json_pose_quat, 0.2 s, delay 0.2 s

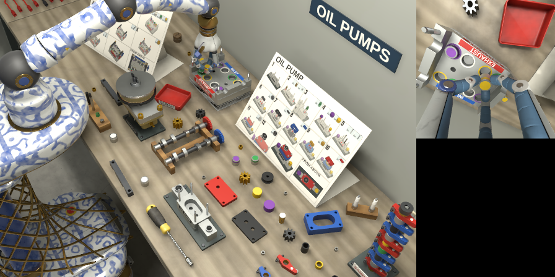R 684 -14 110, -1 0 -100, -9 100 0, 21, tips 0 -19 146, 16 8 146, -15 9 146. Base. Camera -70 -1153 1236, 37 55 -74, 84 -55 1
{"arm": {"position": [0.684, -0.014, 0.110], "rotation": [0.004, 0.044, -0.999, -0.002], "gripper": 0.021, "thumb": [0.000, -0.019, 0.146], "index": [0.016, 0.008, 0.146], "middle": [-0.015, 0.009, 0.146]}, "base": [0.000, 0.000, 0.000]}

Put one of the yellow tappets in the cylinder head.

{"arm": {"position": [0.684, -0.014, 0.104], "rotation": [0.003, 0.044, -0.999, -0.002], "gripper": 0.005, "thumb": [0.000, -0.011, 0.143], "index": [0.004, 0.001, 0.140], "middle": [-0.005, 0.003, 0.142]}}
